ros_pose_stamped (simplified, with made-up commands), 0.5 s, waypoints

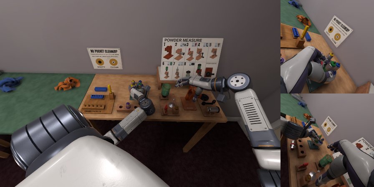R 577 149 1056, 0 34 -94, -1 94 34, 96, tips 15 -12 123, 21 106 124, 4 106 125, -13 107 122, -28 104 102. L 532 439 945, 86 40 -31, 43 -90 2, 10, tips 16 -30 124, 16 -65 125, 7 -45 63, -10 -43 56, -22 -42 51. Base. Head 42 47. Camera 109 54 1485, 51 46 -73, 67 -74 0
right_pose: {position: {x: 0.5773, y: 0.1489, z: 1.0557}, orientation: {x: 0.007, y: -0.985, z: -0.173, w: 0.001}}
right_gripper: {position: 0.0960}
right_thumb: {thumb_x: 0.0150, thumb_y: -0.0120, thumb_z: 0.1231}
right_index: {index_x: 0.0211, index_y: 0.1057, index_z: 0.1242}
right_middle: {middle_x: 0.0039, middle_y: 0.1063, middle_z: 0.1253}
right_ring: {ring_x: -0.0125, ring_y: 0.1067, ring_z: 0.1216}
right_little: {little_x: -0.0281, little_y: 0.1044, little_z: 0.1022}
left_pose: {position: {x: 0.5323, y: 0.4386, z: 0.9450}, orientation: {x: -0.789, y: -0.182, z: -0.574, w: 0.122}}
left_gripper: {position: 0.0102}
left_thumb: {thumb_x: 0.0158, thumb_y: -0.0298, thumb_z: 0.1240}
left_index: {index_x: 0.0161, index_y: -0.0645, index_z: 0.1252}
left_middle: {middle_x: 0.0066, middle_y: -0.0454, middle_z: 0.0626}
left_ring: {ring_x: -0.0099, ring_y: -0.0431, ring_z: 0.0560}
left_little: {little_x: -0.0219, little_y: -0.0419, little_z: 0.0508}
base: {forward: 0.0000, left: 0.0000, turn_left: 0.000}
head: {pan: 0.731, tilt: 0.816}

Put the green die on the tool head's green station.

right_pose: {position: {x: 0.5772, y: 0.1485, z: 1.0557}, orientation: {x: 0.007, y: -0.985, z: -0.173, w: 0.001}}
left_pose: {position: {x: 0.5332, y: 0.4384, z: 0.9324}, orientation: {x: -0.790, y: -0.182, z: -0.573, w: 0.121}}
left_gripper: {position: 0.0000}
left_thumb: {thumb_x: 0.0188, thumb_y: -0.0486, thumb_z: 0.1179}
left_index: {index_x: 0.0183, index_y: -0.0468, index_z: 0.1194}
left_middle: {middle_x: 0.0066, middle_y: -0.0446, middle_z: 0.0631}
left_ring: {ring_x: -0.0100, ring_y: -0.0434, ring_z: 0.0559}
left_little: {little_x: -0.0215, little_y: -0.0419, little_z: 0.0507}
base: {forward: -0.0001, left: 0.0001, turn_left: 0.000}
head: {pan: 0.729, tilt: 0.816}
